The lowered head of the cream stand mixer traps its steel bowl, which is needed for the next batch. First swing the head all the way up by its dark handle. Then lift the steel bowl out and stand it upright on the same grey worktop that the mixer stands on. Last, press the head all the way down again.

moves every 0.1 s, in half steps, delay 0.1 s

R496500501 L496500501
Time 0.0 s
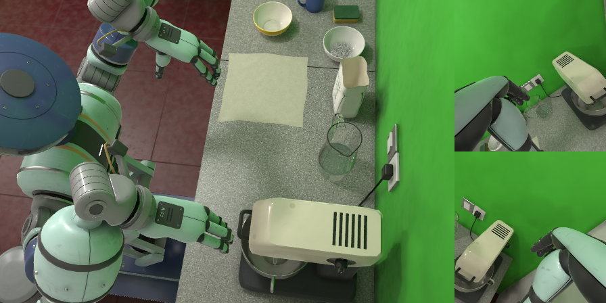C565 R472682299500600499599500486096t515488623i521606624m504606625r487607622e410694262 L464686382500600500401500514096t515512623i521394624m504394625r487393622e436682455

L503506496499500496500t500497501i500503501m500504500r500504500e511508498
L512518490497500491500t500493501i500507501m500507500r500507500e505506507
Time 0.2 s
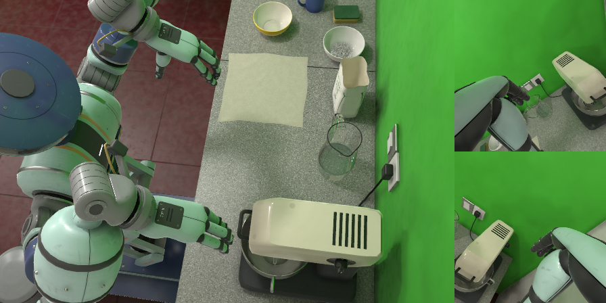C565 R472682299499600500599501486096t515488623i521606624m504606625r487607622e410694262 L464687382500600499401500514096t515512623i521394624m504394625r487393622e436682455

L523536482495502483500t500490501i500510501m500510500r500510500e512514510
L533552471494502475500t500489500i500510500m500511500r500510500e527524511
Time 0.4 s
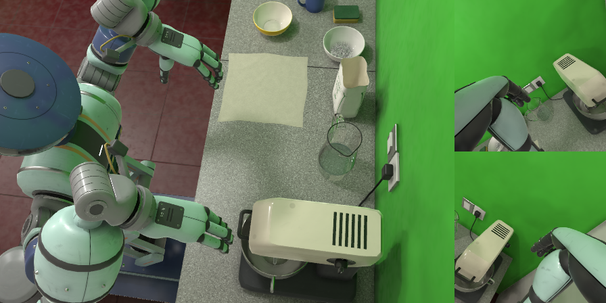C565 R472682299499600500599501486096t515488623i521606624m504606625r487607622e410694262 L466689380504600498401505514092t515507624i521400626m504399625r488399622e435682457

L541566462491502470500t500490500i500510500m500511500r500511500e537532506
L544576455489502468500t500490500i500510500m500511500r500511500e542536503
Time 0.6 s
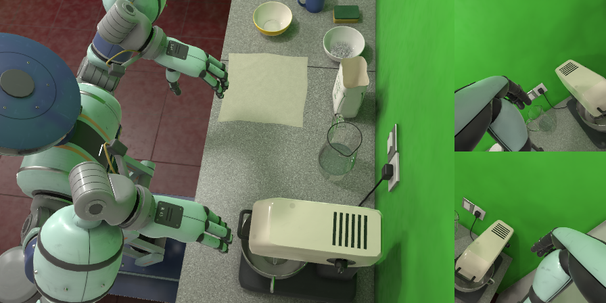C565 R472682299499600500599501486096t515488623i521606624m504606625r487607622e410694262 L473697376518598495403518514075t515498624i521408625m504408625r488407622e437684459

L543584451488502465500t500489500i500510500m500511500r500511500e544536493
L537586448488500465500t500489500i500510500m500511500r500511500e554542481
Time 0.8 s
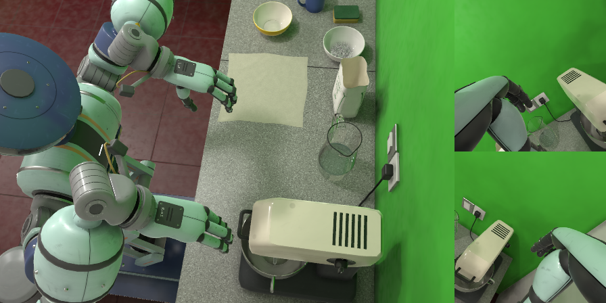C565 R472682299499600500599501486096t515488623i521606624m504606625r487607622e410694262 L477704372527596492405528514065t515494624i521413626m504413625r488413622e439686459

L529586446488500465500t500489500i500511500m500511500r500511500e558544469
L522590443486502463500t500490500i500511500m500511500r500511500e556542459
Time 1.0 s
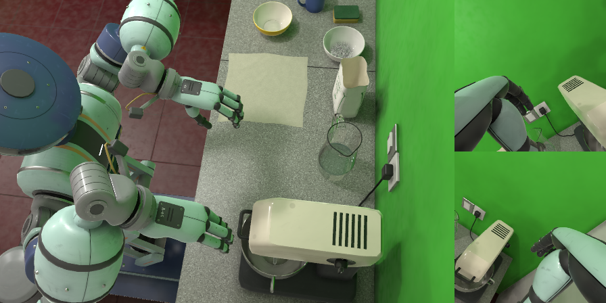C565 R472682299499600500599501486096t515488623i521606624m504606625r487607622e410694262 L482713366539591488409540512052t515487624i521420626m504420625r488420622e443689458

L516590442486504463500t500492500i500505500m500505500r500505500e553540448
L512588441486504465500t500498500i500504500m500504500r500504500e555542438
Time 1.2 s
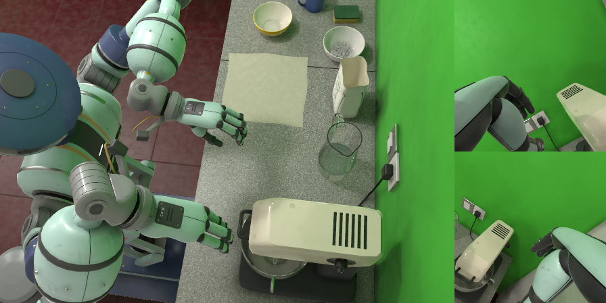C565 R472682299499600500599501486096t515488623i521606624m504606625r487607622e410694262 L485723359551584484416553510039t515481624i521427626m504427625r488427622e447692454

L506588442485504467500t500497500e555548428
R496500499 L499586445485506467500t500496499i500505499m500502499e553556426
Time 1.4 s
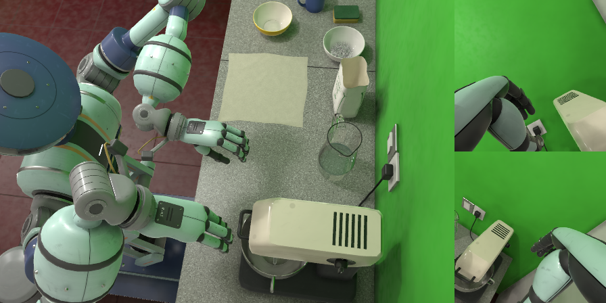C565 R472682299499600500599501486096t515488623i521606624m504606625r487607622e410694262 L487732353561576479423564508036t515479624i521428626m504429625r488428622e452695447

L496582451485510467500t501485497i500510498m500505499e547560429
L493578458485512467500t500499500i500501500m500501500e541564436
